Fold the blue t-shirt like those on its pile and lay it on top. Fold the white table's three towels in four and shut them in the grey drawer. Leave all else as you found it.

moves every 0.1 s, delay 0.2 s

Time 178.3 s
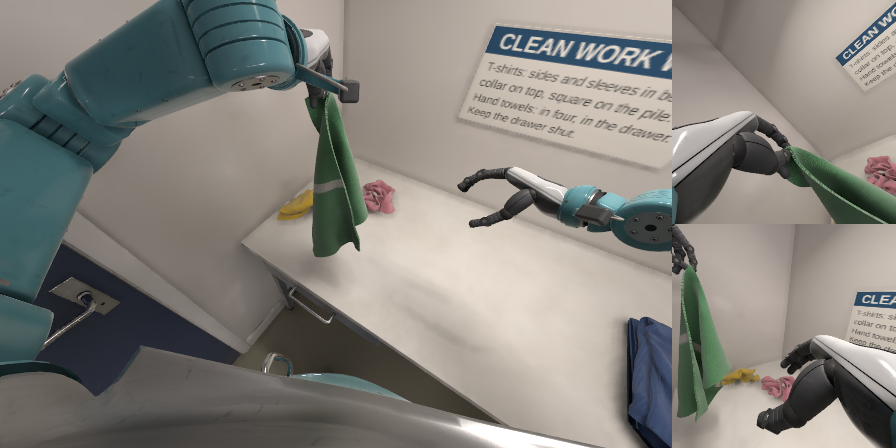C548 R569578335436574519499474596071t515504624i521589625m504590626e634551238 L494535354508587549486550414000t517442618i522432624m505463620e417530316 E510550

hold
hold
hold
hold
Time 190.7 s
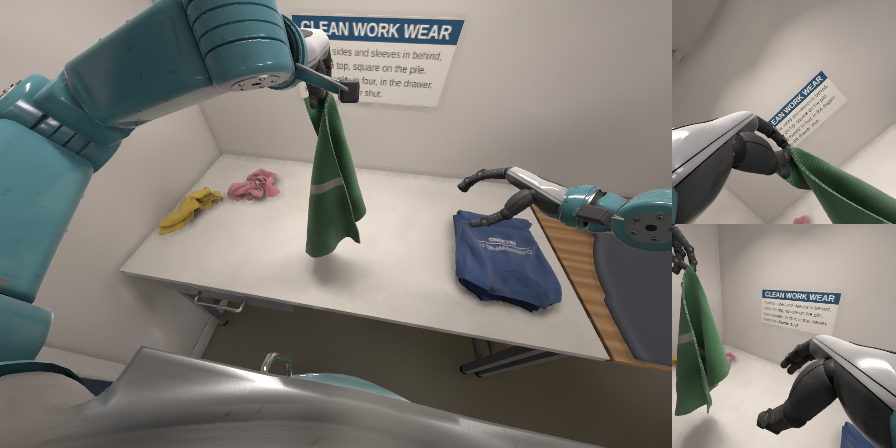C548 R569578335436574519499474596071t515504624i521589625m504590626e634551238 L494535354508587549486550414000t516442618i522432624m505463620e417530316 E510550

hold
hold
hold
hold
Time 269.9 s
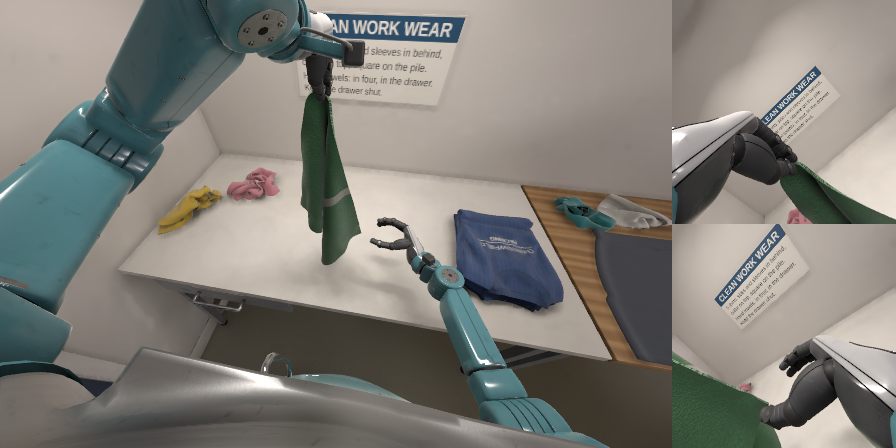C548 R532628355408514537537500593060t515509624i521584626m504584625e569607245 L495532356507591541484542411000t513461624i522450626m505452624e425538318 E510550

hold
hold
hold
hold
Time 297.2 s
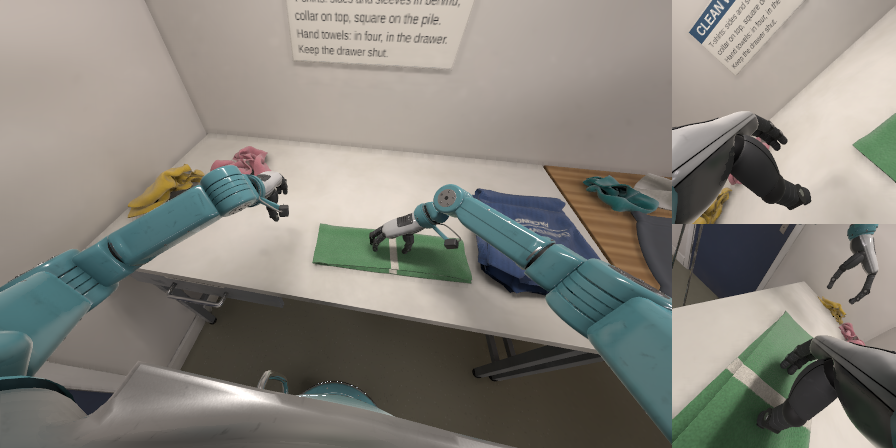C548 R540635345498600500401498513070t515504625i521589626m504589625e592572282 L462603359502598521491521403070t515496624i521411625m504411626e398577287 E510550

hold
hold
hold
Rt500505500i500497500m500495500
hold
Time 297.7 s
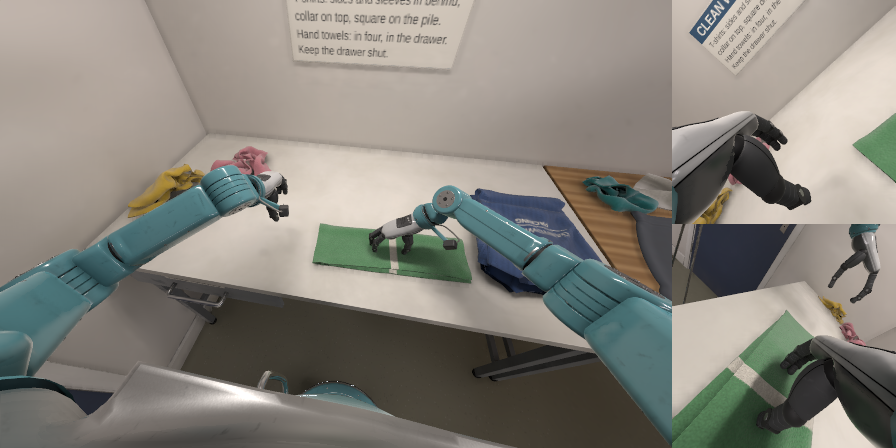C548 R540636345498600500401498513070t516504625i521588626m504589625e591572282 L462603359502598521491521403070t515496624i521411625m504411626e398577287 E510550

Ri500496500m500495500
Rt500505500i500496500m500495500
Ri500496500m500495500
Rt500505500i500496500m500495500
Rt500505500i500496500m500495500
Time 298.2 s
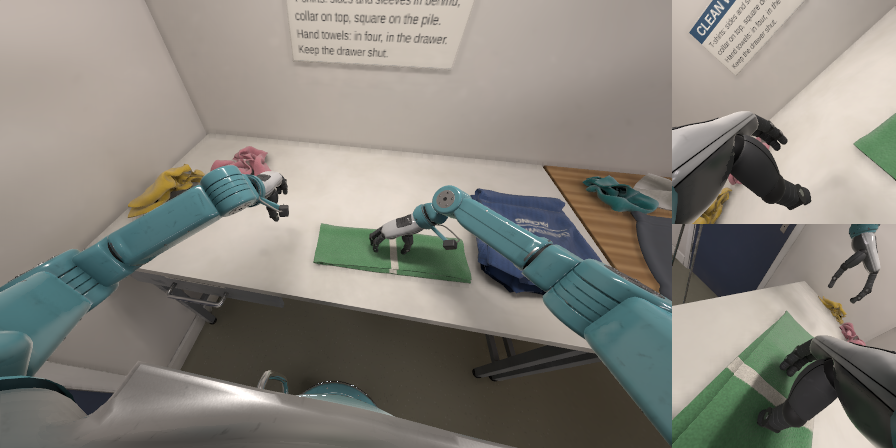C548 R540636345498600500401498513064t516506624i521585626m504584625e591572282 L462603359502598521491521403070t515496624i521411625m504411626e398577287 E510550

Rt500505500i500495500m500495500
Rt500506500m500495500
Ri500495500m500495500
Rt500506500i500495500m500495500
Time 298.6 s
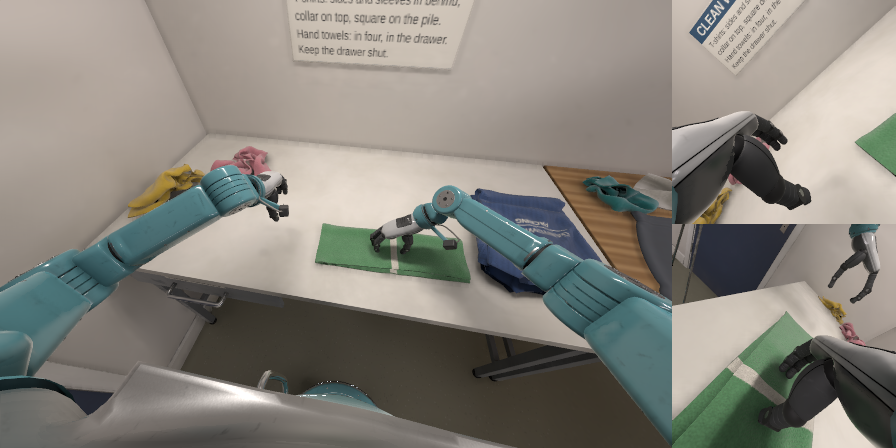C548 R540636345498600500401498513059t515507624i521581626m504580625e591572282 L462603359502598521491521403070t515496624i521411625m504411626e398577287 E510550

Rt500506500i500495500m500495500
Ri500494500m500495500
Rt500506500i500494500m500495500
Ri500494500m500495500
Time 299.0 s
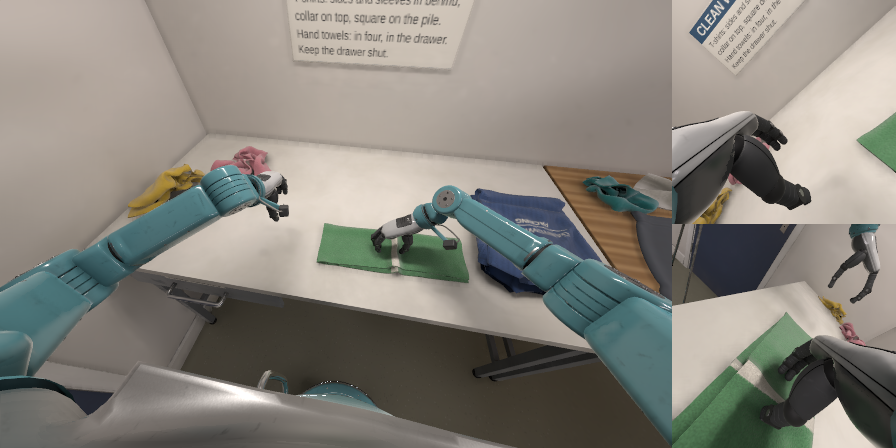C548 R540636345498600500401498513051t515510624i521577626m504576625e591572282 L462603359502598521491521403070t515496624i521411625m504411626e398577287 E510550

Rt500506500i500493500m500495500
Ri500493500m500495500
Rt500506500i500493499m500495500
Rt500506500i500493499m500495500
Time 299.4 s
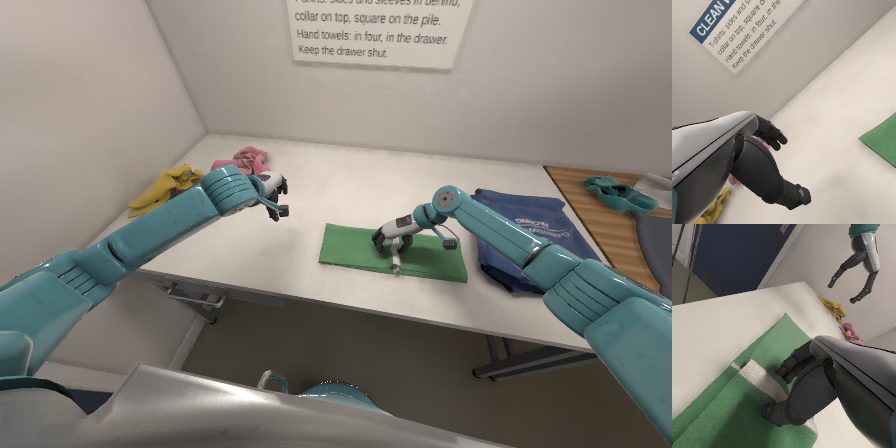C548 R540636345498600500401498513041t515514624i521570626m504570625e591572282 L462603359502598521491521403070t515496624i521411625m504411626e398577287 E510550

Rt500506500i500493499m500495500
Rt500506500m500495500
Rt500506500i500495500m500495500
Rt500507500i500495500m500495500
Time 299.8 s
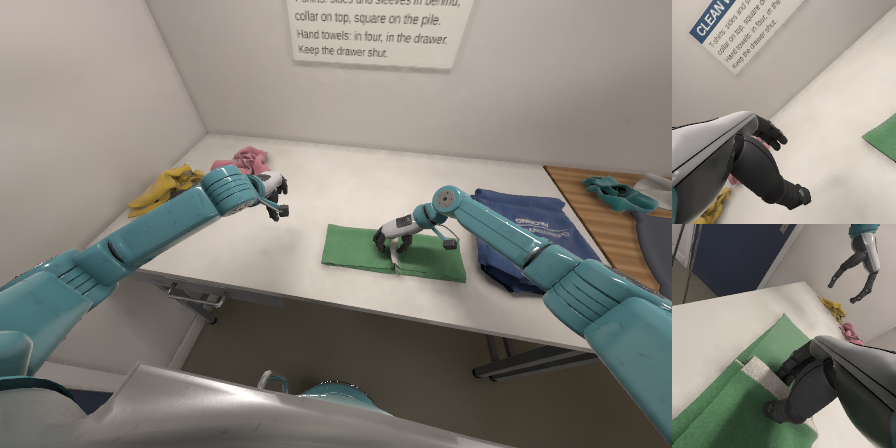C548 R540636345498600500401498513032t515517624i521563625m504564625e591572282 L462603359502598521491521403070t515496624i521411625m504411626e398577287 E510550

Rt500507500i500495500m500495500
Rt501508500i500494500m500495500
Rt501503500i500493500m500495500
Ri500493500m500495500
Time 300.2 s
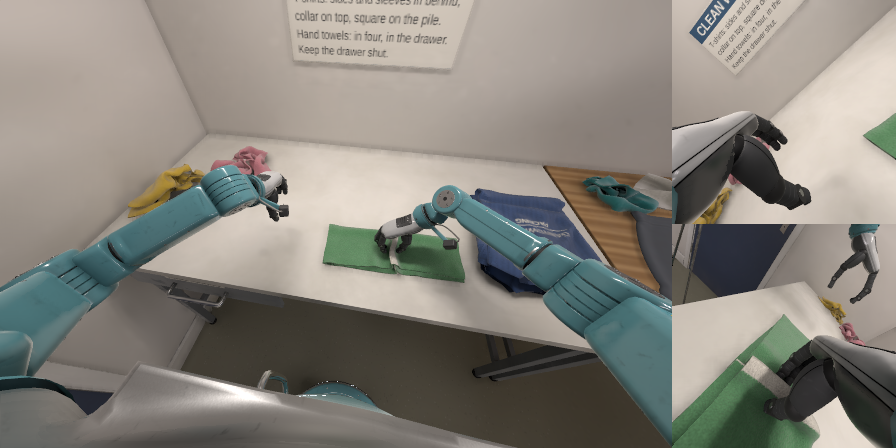C548 R540636345498600500401498513025t514520625i521560626m504559625e591572282 L462603359502598521491521403070t515496624i521411625m504411626e398577287 E510550

Ri500492499m500495500
Ri500492498m500495500
Ri500493498m500494500
Rm500494499
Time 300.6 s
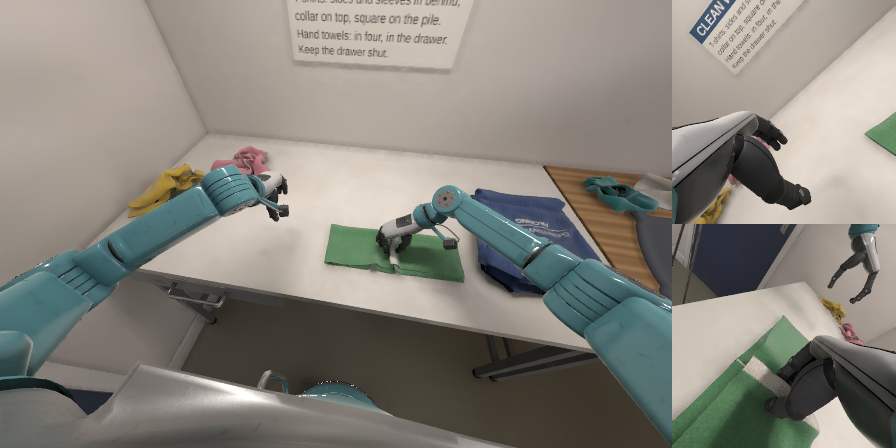C548 R540636345498600500401497513017t515521625i521553626m504554626e591572282 L462603359502598521491521403070t515496624i521411625m504411626e398577287 E510550

Rt501512498i499495498m500498499
Rt502526493i498486494m500494496
Rt504539486i497478489m501491494
Rt505541484i498476487m501489494
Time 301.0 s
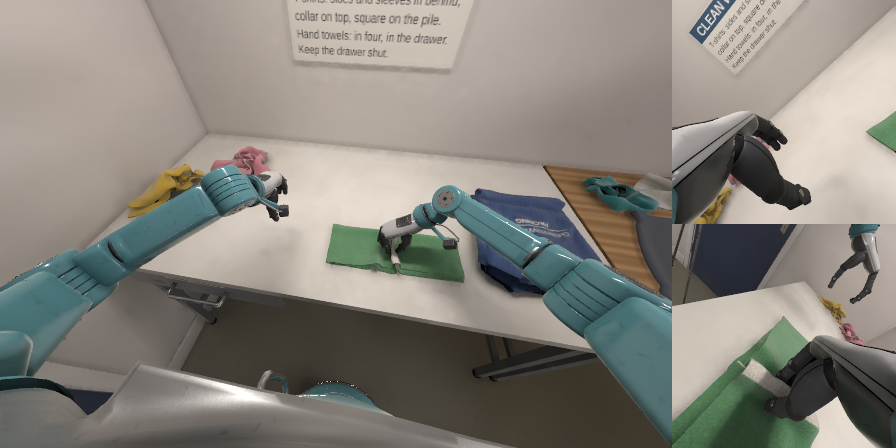C548 R540636345498600500401498513012t514522625i521549625m504549625e591572282 L462603359502598521491521403070t515496624i521411625m504411626e398577287 E510550

R501504499t506539484i498477487m501489494
Rt506539484m500488494
Rt506540483i497477486m500487493
Ri496477487m501486493
Rt506541483
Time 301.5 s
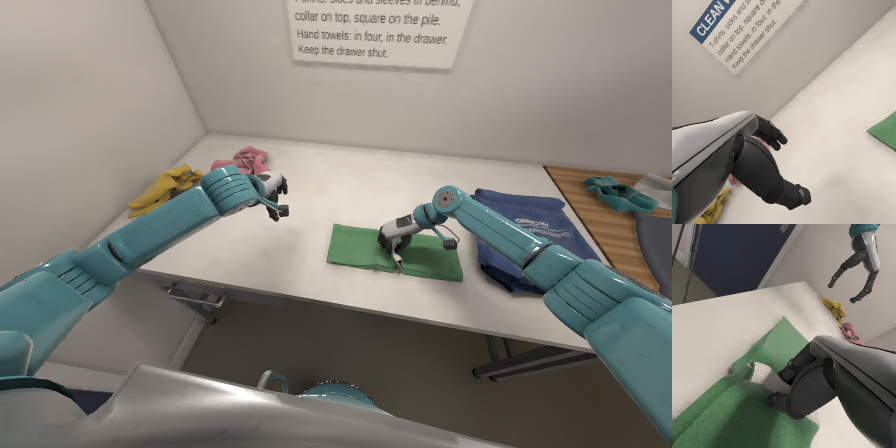C548 R540636345498600500401498513005t514527624i521546624m504548625e591572282 L462603359502598521491521403070t515496624i521411625m504411626e398577287 E510550

R501503499
R501497499
R501490499t506541482
R500479500500501500500t506542482
R500470500
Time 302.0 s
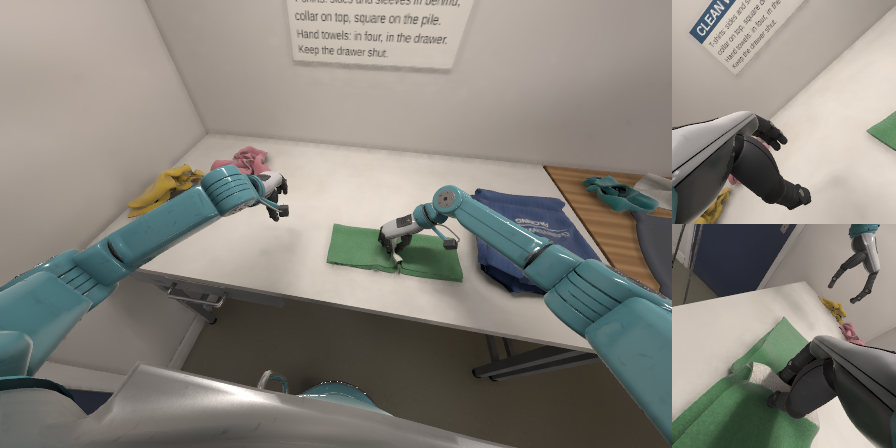C548 R540635345498600500401498513005t514527624i521547624m503548625e592572282 L462603359502598521491521403070t515496624i521411625m504411626e398577287 E510550

R501467500 L500500500
R501467500
R501467501500501500500
R500466501500502500500
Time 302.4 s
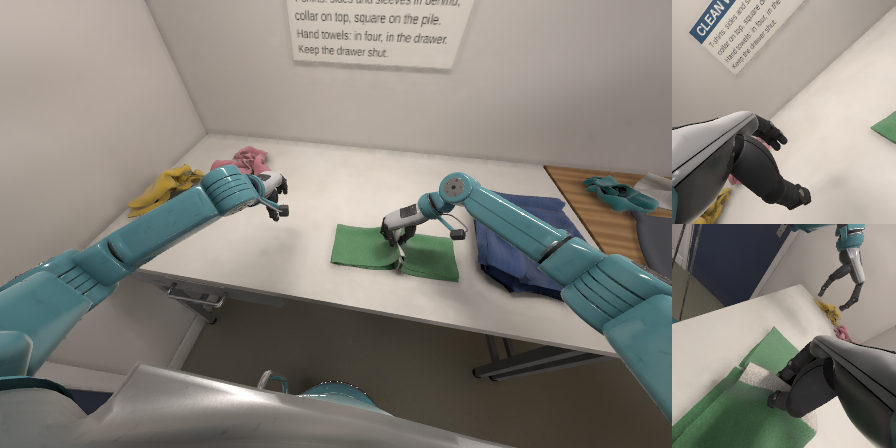C548 R540624345498600501401498513005t514528625i521547624m503548626e596568281 L462603359502598521491521403070t515496624i521411625m504411626e398577287 E510550

R501464501500503501500
R503462501500504501500e511481501
R504461502500505501500
R504462503500505501500
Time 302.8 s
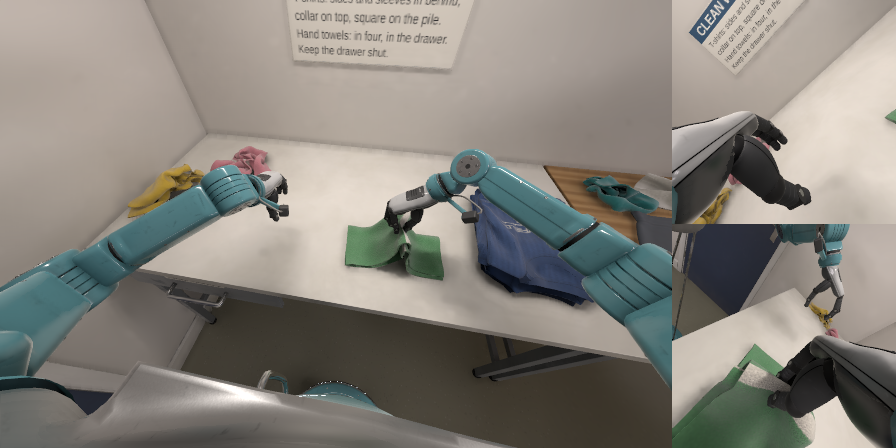C548 R541610345498600501401498516005t514528625i521547624m503548626e600563282 L462603359502598521491521403070t515496624i521411625m504411626e398577287 E510550

R504466503499505501500
R506471503499505500500
R506478504500506500500
R506484504501509501500
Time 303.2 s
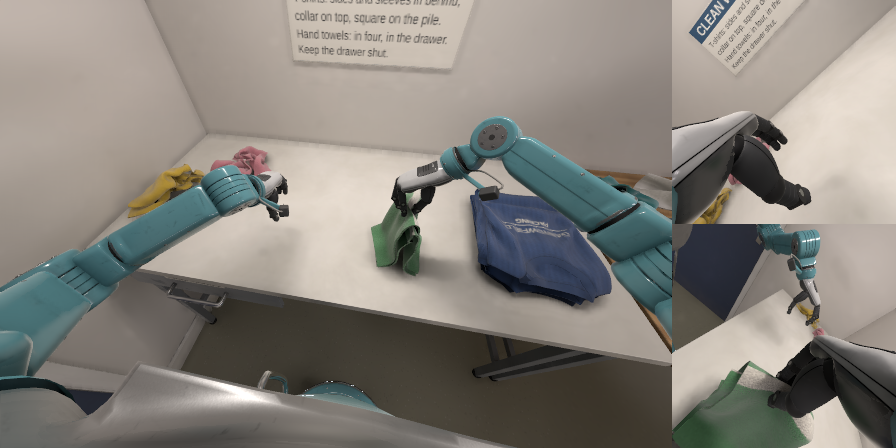C548 R542595346497600501403497522005t513528625i521547624m503548626e603555283 L462603359502598521491521403070t515496624i521411625m504411626e398578287 E510550

R508489505500512501500
R510491506500514501500
R510492508501515501500
R512493509501515500500
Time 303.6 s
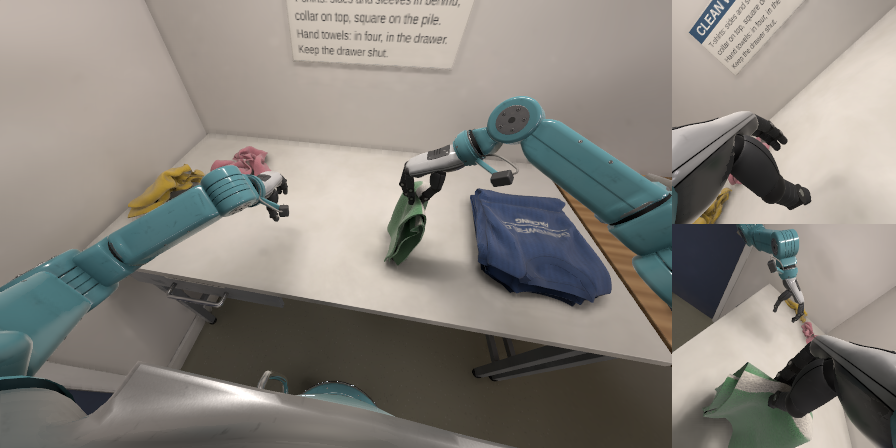C548 R545586348496600501407496536005t512528625i521546624m503548626e606552282 L462603359502598521491521403070t515496624i521411625m504411626e398578287 E510550

R514493510501515500500
R515494510501515501500
R515494510500516501500e507493495
R515495511500516501500
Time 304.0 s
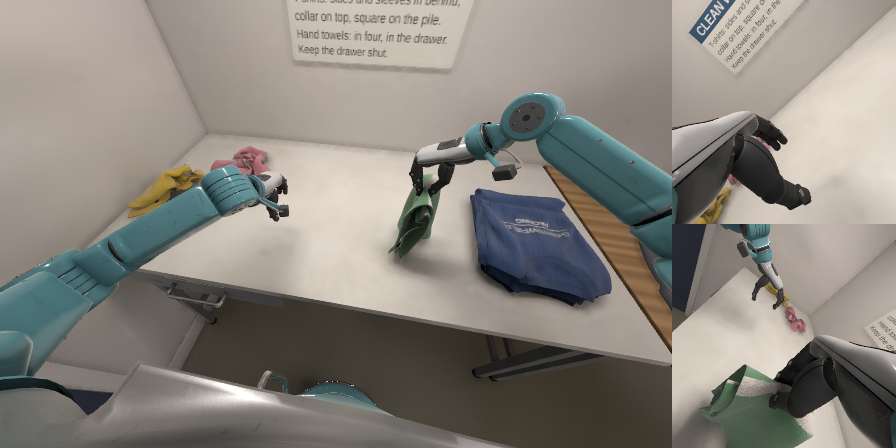C548 R550583352496600503417495555005t511528624i521546624m503549626e609550279 L462603359502598521491521403070t515496624i521411625m504411626e398577287 E510550

R515496512501515500500
R516497512501515500500
R515497511501515500500
R515498511501515500500
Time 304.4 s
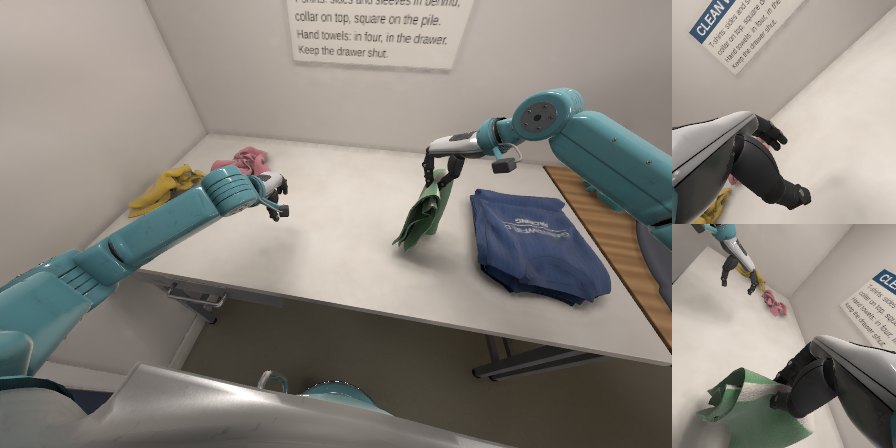C548 R556582356496600504430494571004t510528624i521546624m503549626e612549278 L462603359502598521491521403070t515496624i521411625m504411626e398578287 E510550

R514499510501515500500
R513500510501516501500
R512501510501516501500
R513501510500515500500
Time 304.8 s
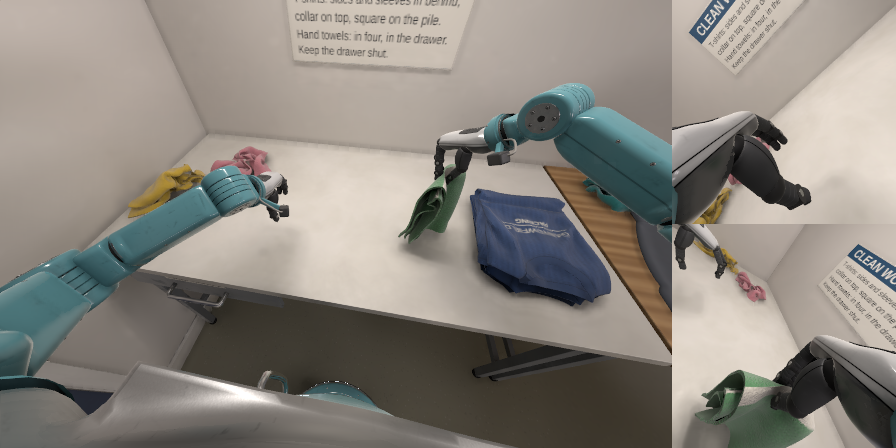C548 R562580361496600506447493584004t509528624i521546624m503549626e613548277 L462603359502598521491521403070t515496624i521411625m504411626e398578287 E510550

R512501510500515499500t511541482
R512501510501515500500
R512502510501515500500
R513503509501516500500
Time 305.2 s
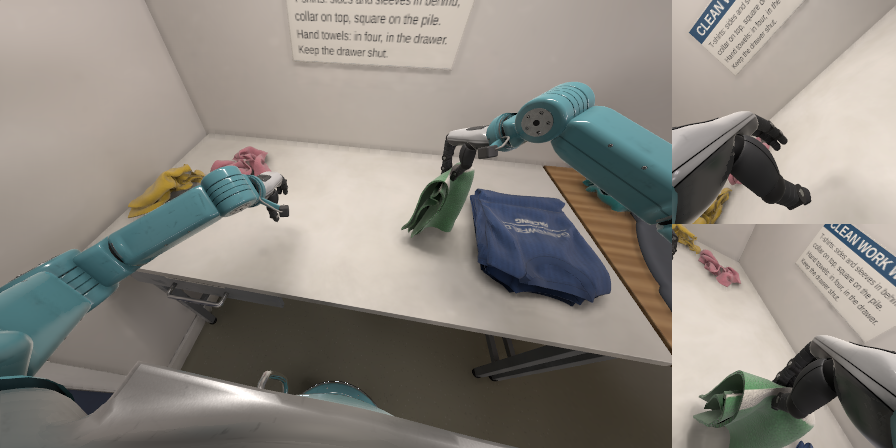C548 R568581366498600507470492595004t508528624i521545624m503549626e612547278 L462603359502598521491521403070t515496624i521411625m504411626e398578287 E510550

R512503510501516500500e497497504
R512503510501515500500
R512503510501515499500
R512505509501515499500
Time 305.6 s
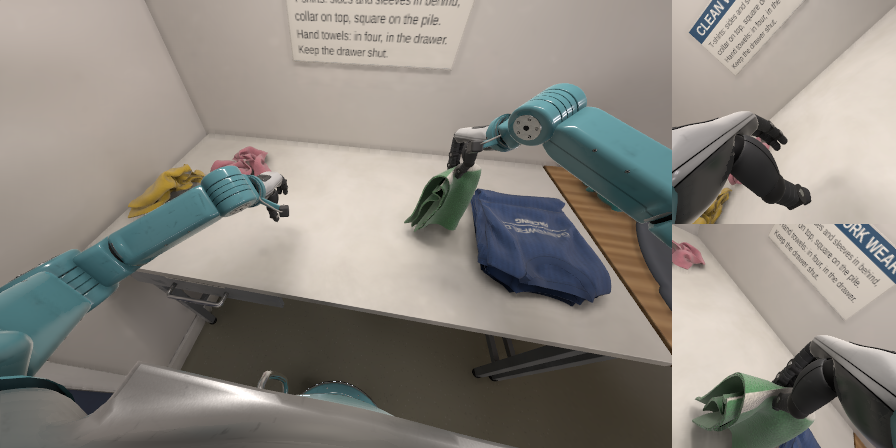C548 R573582370499600509490491599003t506529624i521544624m503549626e611547279 L462603359502598521491521403070t515496624i521411625m504411626e398578287 E510550

R509505508501512500500
R506504506501509500500
R504501503
hold
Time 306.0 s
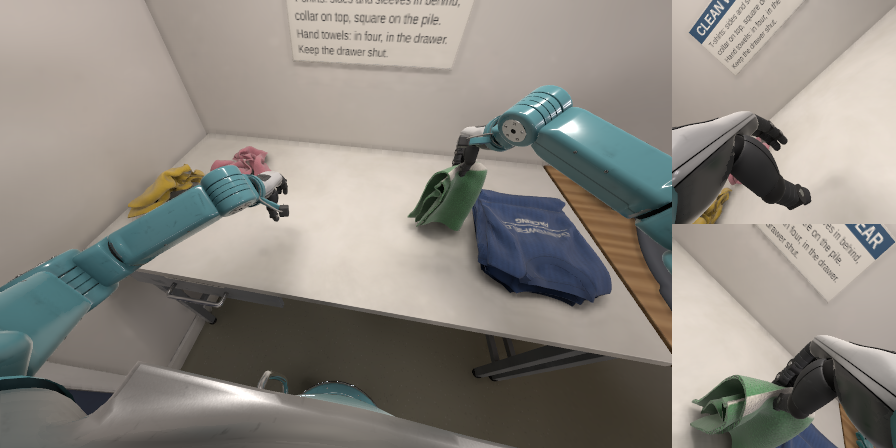C548 R578584374501599510513489599003t505529624i521544623m503550626e609547281 L462603359502598521491521403070t515496624i521411625m504411626e398578287 E510550

hold
hold
hold
hold
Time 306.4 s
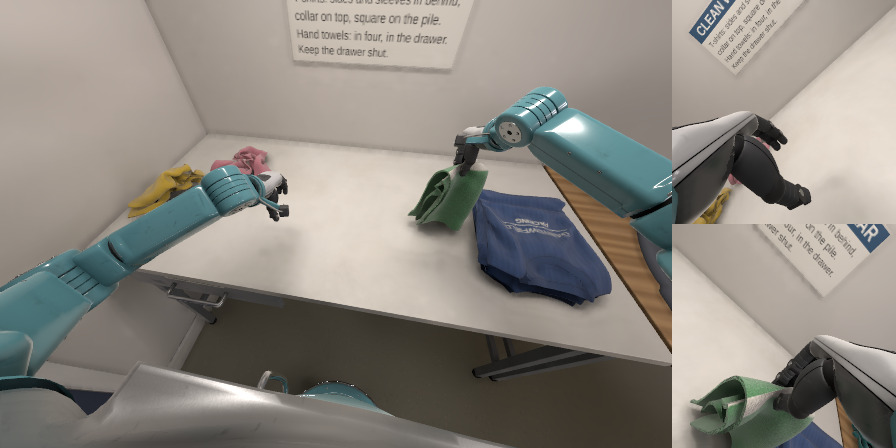C548 R579584375502599511517489598003t505529624i521544623m503550626e608548281 L462603359502598521491521403070t515496624i521411625m504411626e398577287 E510550

R500500500
hold
hold
hold
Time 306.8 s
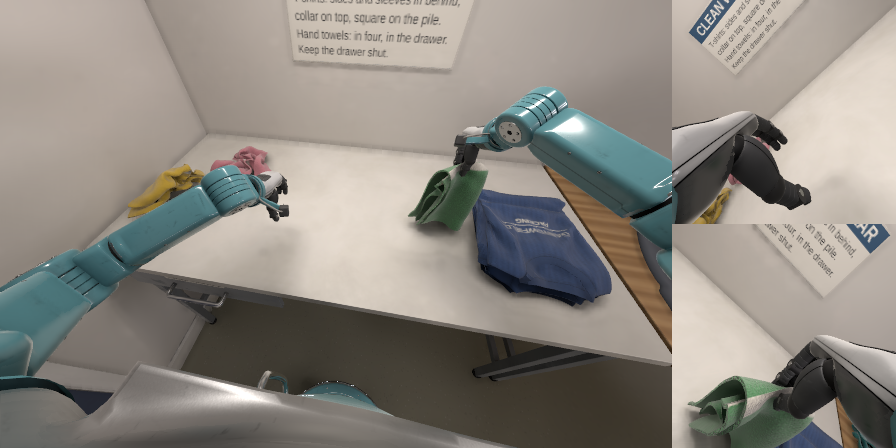C548 R579584375502599511517489598003t505529624i521544623m503550626e608548281 L462603359502598521491521403070t515496624i521411625m504411626e398578287 E510550

hold
hold
hold
hold
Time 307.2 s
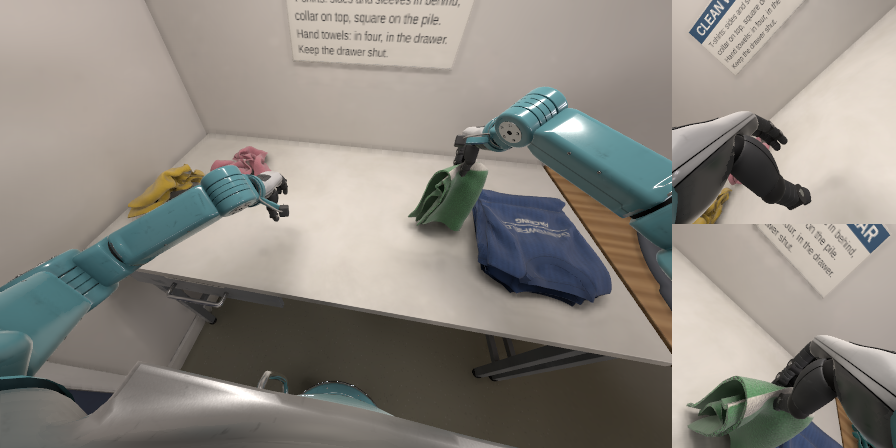C548 R579584375502599511517489598003t505529624i521543623m503550626e608548281 L462603359502598521491521403070t515496624i521411625m504411626e398578287 E510550

hold
hold
hold
hold
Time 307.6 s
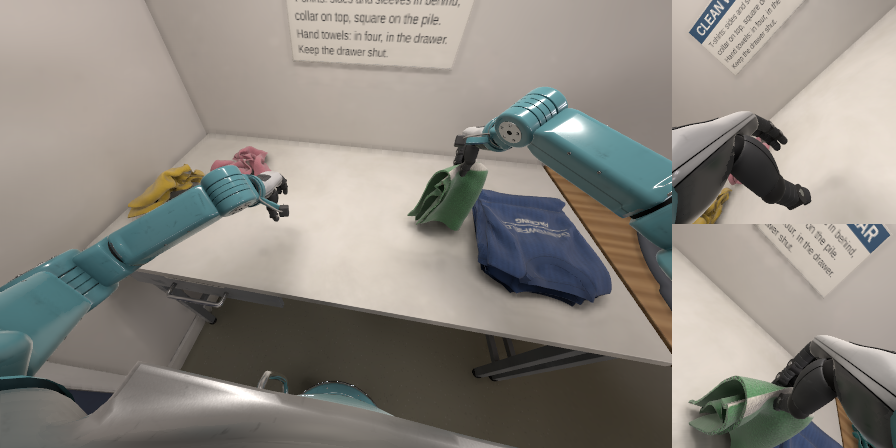C548 R579584375502599511517489598003t505529624i521543623m503550626e608548281 L462603359502598521491521403070t515496624i521411625m504411626e398578287 E510550

R500500500499501500500
hold
R499503499500500500500
R499508497501500500500
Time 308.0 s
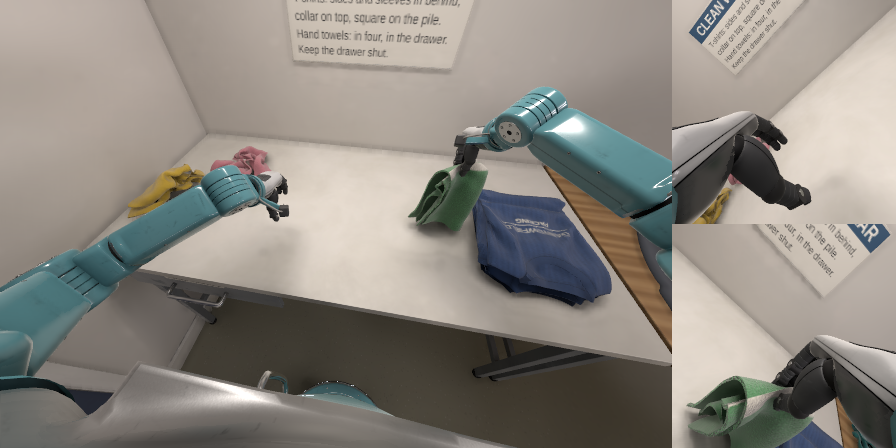C548 R579584375502599511517489598003t505529624i521543623m503550626e608548281 L462603359502598521491521403070t515496624i521411625m504411626e398578287 E510550

R499514493502500500500
R498518489503500500500
R498520486504500499500
R497519484505500499500
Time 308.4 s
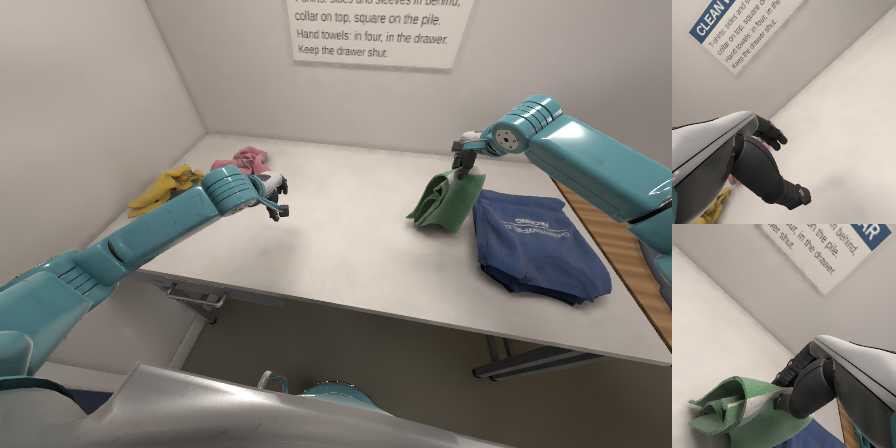C548 R579587374502599512517488598003t505529624i521543623m503550626e609550280 L462603359502598521491521403070t515496624i521411625m504411626e398577287 E510550

R497518481505500499500
R497518480504500499500
R496517480504500499500
R495517480505500499500e510509484
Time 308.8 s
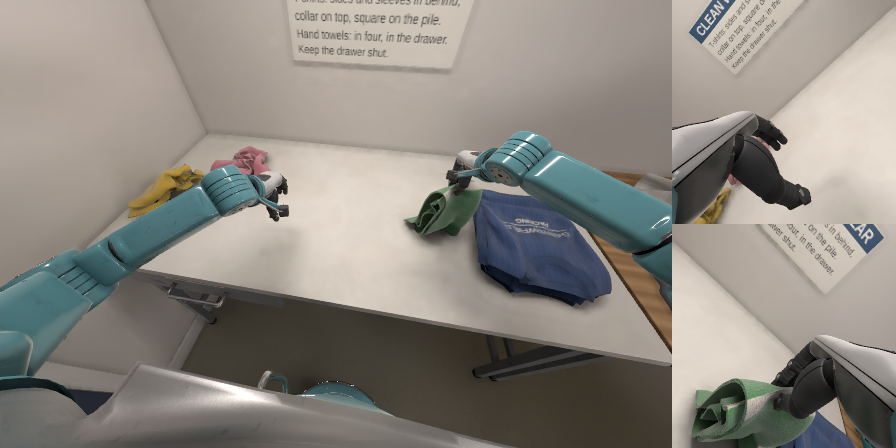C548 R578595367503598519517481597003t505529623i521543623m503550627e614555274 L462603359502598521491521403070t515496624i521411625m504411626e398577287 E510550

R496517480505500499500e509508484
R496517480505500499500
R496517480505500499500
R497517480505500499500
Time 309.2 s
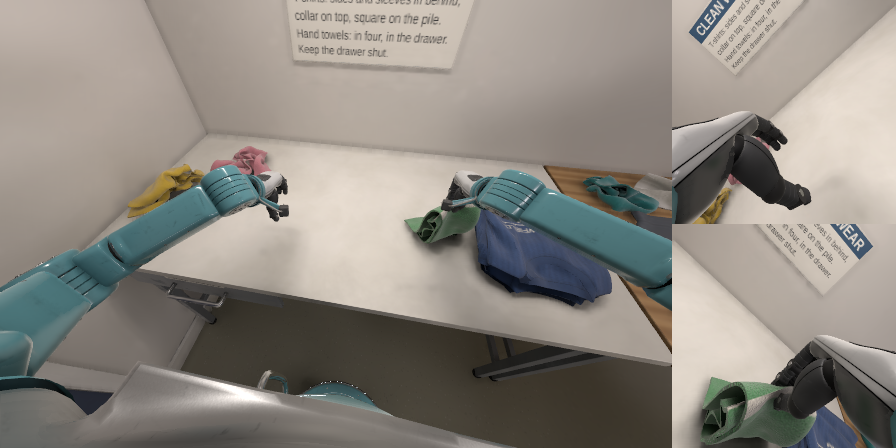C548 R576602359505597526517474595003t505529623i521543623m503550627e618560267 L462603359502598521491521403070t515496624i521411625m504411626e398577287 E510550

R496517480505500499500
R496517479506500499500
R496517479506500499500m503483490
R497516480505500499500t514540483
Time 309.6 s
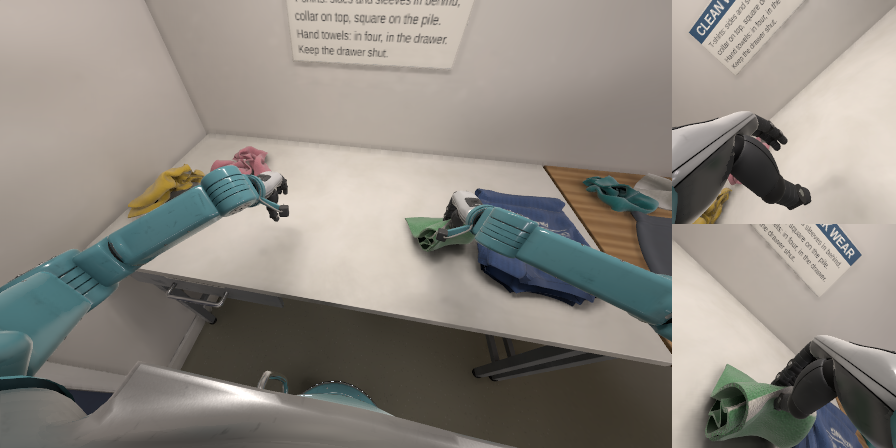C548 R575609352506595532516467593003t505529623i521543623m503550627e620565260 L462603359502598521491521403070t515496624i521411625m504411626e398578287 E510550

R496516480505500499500
R496516479505500499500
R496515478505500499500e502508486
R496514478505500499500e502507487
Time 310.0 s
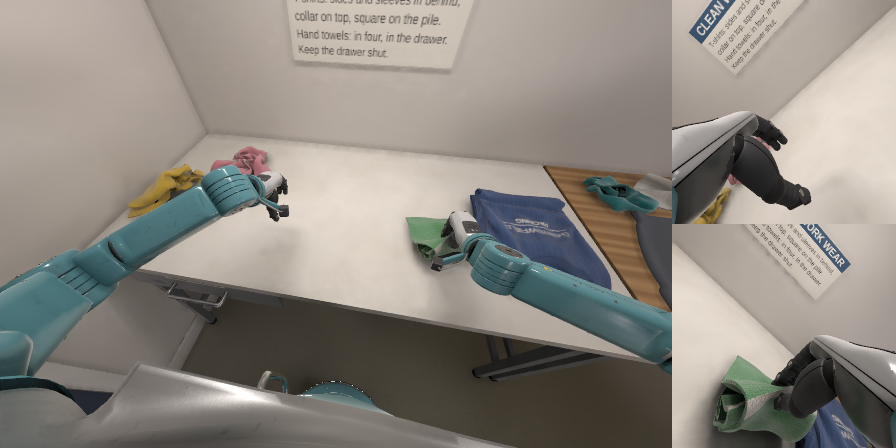C548 R573616342507591541516459590002t505530623i521544623m503551627e621570253 L462603359502598521491521403070t515496624i521411625m504411626e398578287 E510550

R495514478505500499500e500508486
R496514478505500500500
R496514478505500500500
R496514478505500499500
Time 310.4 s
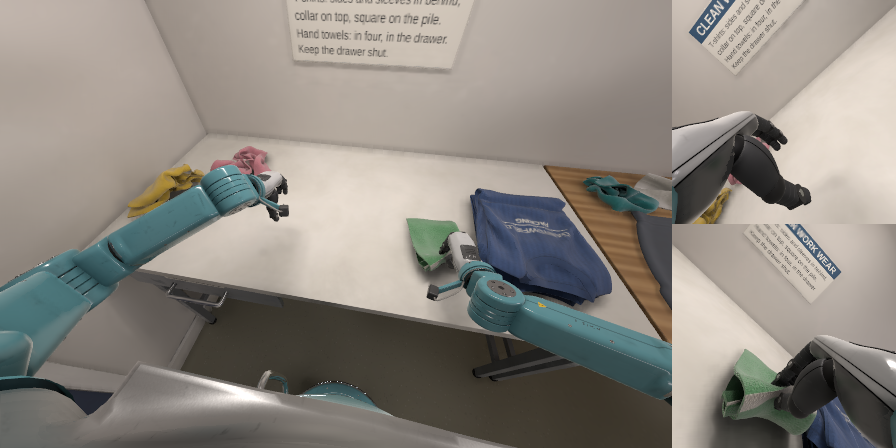C548 R572622333509588547515452586002t505530623i521544623m503551627e622574247 L462603359502598521491521403070t515496624i521411625m504411626e398577287 E510550

R496513478505500499500
R495513477505500499500
R496511480504500499500
R497509484503500499500
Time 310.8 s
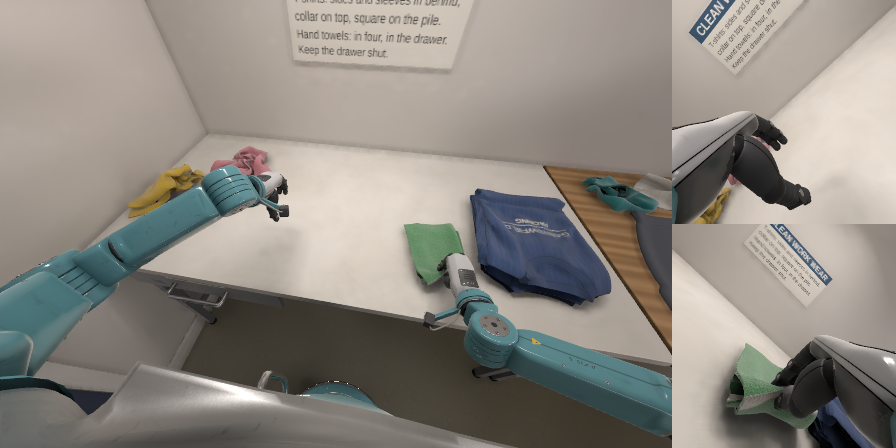C548 R570628324509584554515445582002t504530623i521544623m503551628e621578240 L462603359502598521491521403070t515496624i521411625m504411626e398578287 E510550

R498506491
hold
R500501499500500500500
hold
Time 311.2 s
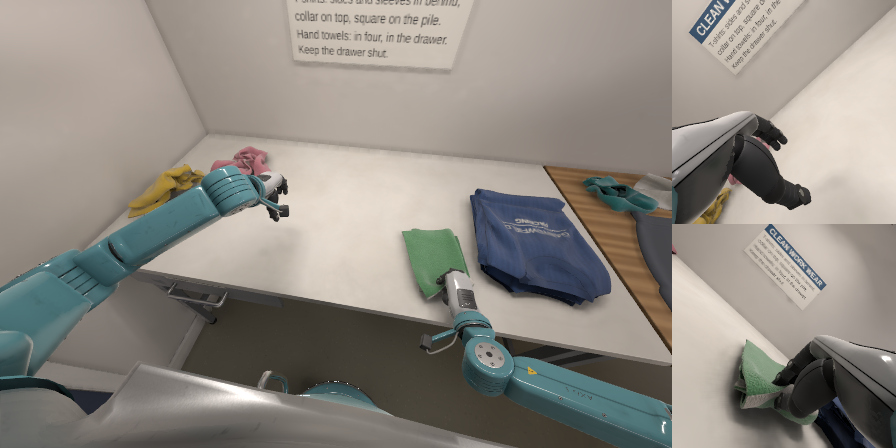C548 R569631317510581558514441580002t504530623i521544623m503551628e620580236 L462603359502598521491521403070t515496624i521411625m504411626e398578287 E510550

hold
Rt514539484i497481489m503483490
Rt513527491i499493496m502494494
Rt511505499i500517503m501511498
Rt511490501i500527502m501517499
Rt510486501i497528501m500522499
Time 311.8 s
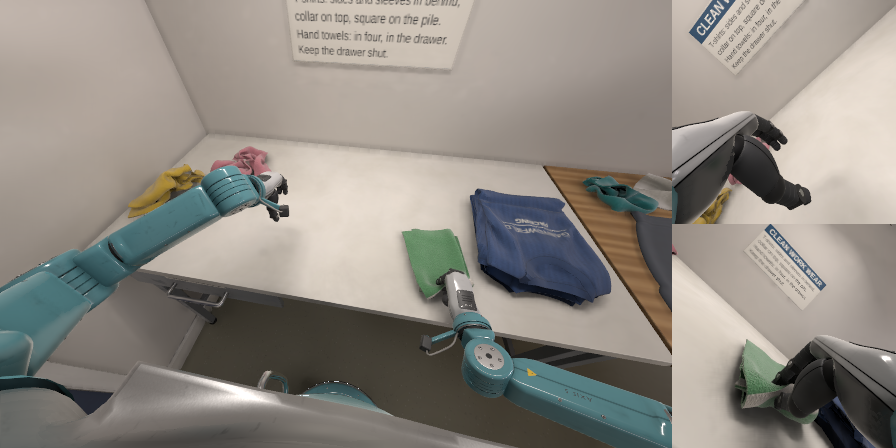C548 R569632317510581558514441580003t504531623i521544624m503552628e620580236 L462603359502598521491521403070t515496624i521411625m504411626e398578287 E510550

Rt507484501i497523498m500517498
Rt502492500i499509499m500508498
Rt500498500i500501500m500501499
Rt499501501m500498501
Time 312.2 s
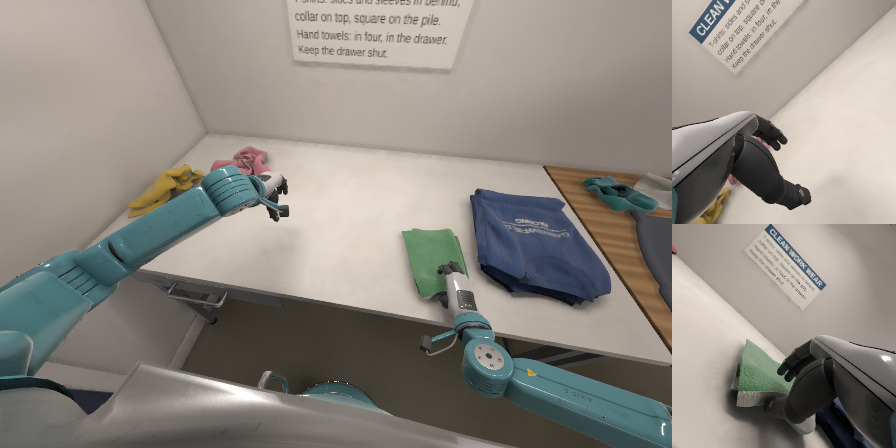C548 R569632317510581558514441580042t516519624i521576625m504576625e620580236 L462603359502598521491521403070t515496624i521411625m504411626e398578287 E510550

Rm500498501
Rt499502500
hold
hold
hold
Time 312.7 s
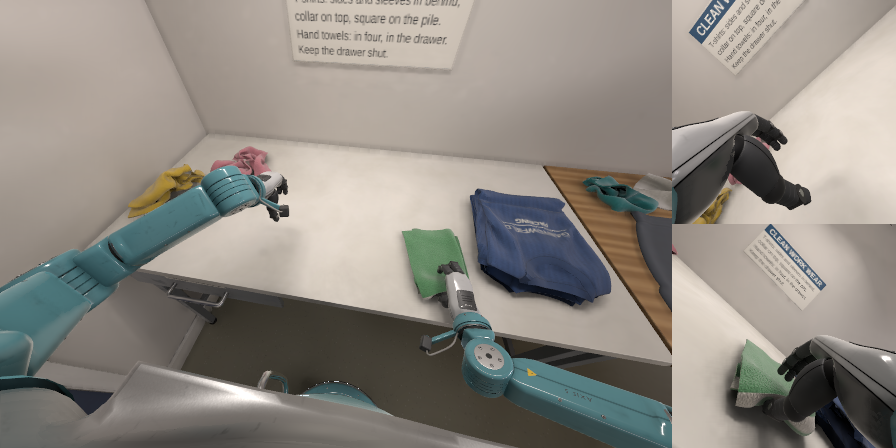C548 R569632317510581558514441580042t516518625i521575625m504575626e620580236 L462603359502598521491521403070t515496624i521411625m504411626e398578287 E510550

R499496497
R499492494e504495500
R499487491
R498483489
R498481489
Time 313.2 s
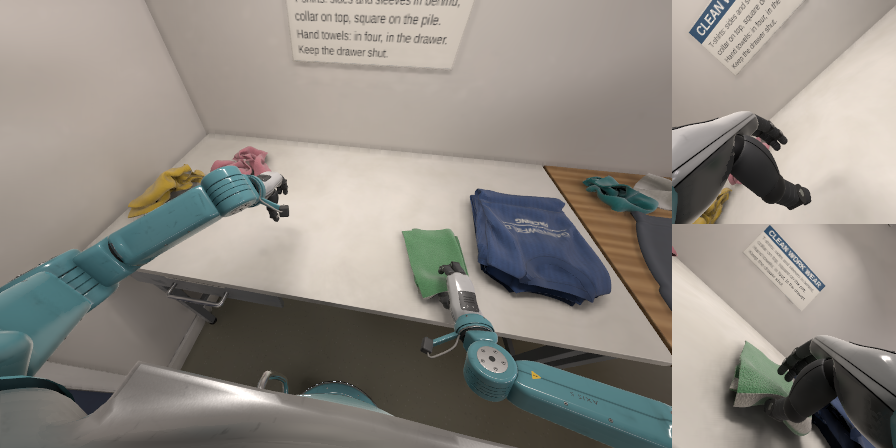C548 R569629315510581558514441580040t515520624i521574625m504574626e621579236 L462603359502598521491521403070t515496624i521411625m504411626e398578287 E510550

R498480491
R499479492
R499479493
R499483495
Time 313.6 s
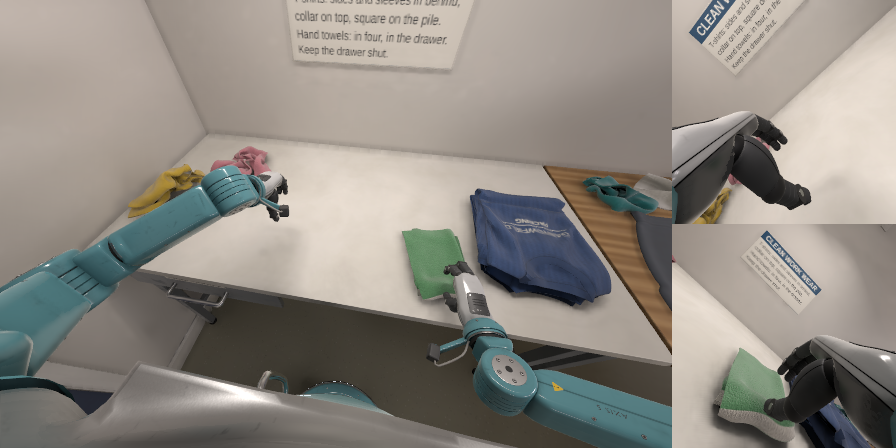C548 R568621311510581558514441580040t515520624i521574625m504574626e623576234 L462603359502598521491521403070t515496624i521411625m504411626e398578287 E510550

R499487497
hold
R500498500
hold
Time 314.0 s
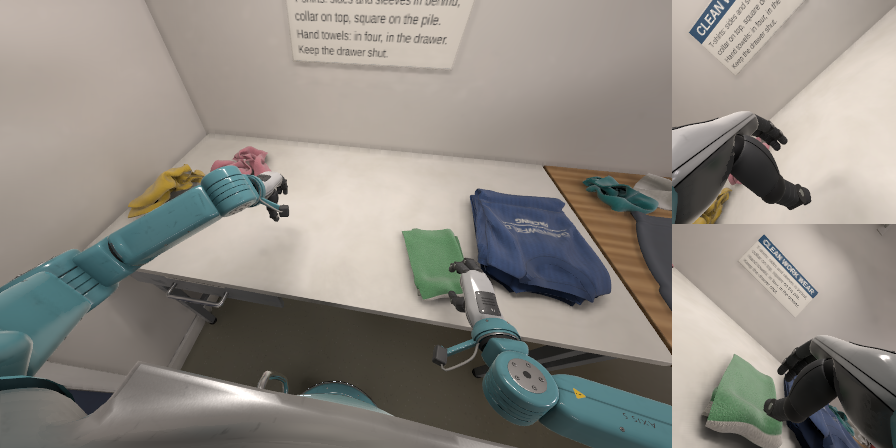C548 R567614309510581558514441580040t515520624i521574625m504574626e625574233 L462603359502598521491521403070t515496624i521411625m504411626e398578287 E510550

hold
B500504500
B500514500
B500527499
B500541499
